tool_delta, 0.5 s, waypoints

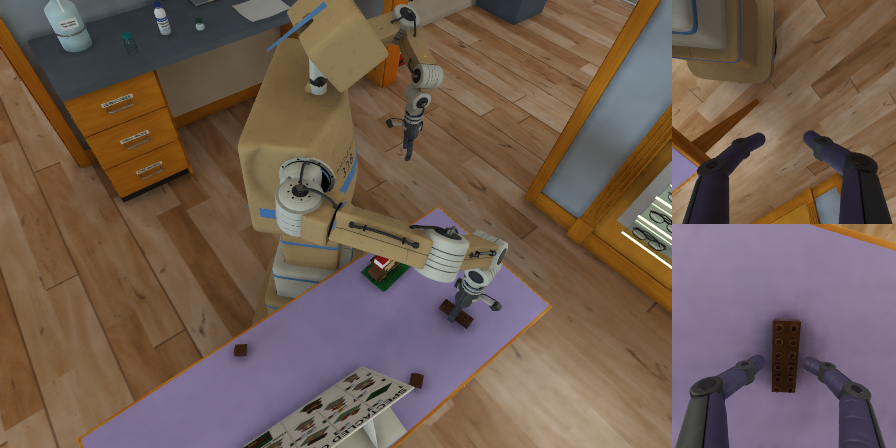R 373 1109 522, 0 100 0, -66 0 -75, 42, tips 0 -30 146, 0 29 146. L 274 1054 1112, 0 100 0, 1 0 100, 43, tips 0 31 146, 0 -29 147. Base. Camera 1861, 2 80 60, 100 -2 0

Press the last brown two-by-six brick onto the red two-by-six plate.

R500500511500500500472t500511501i500489500 L500500500500500500501t500500500i500500500 B500500500
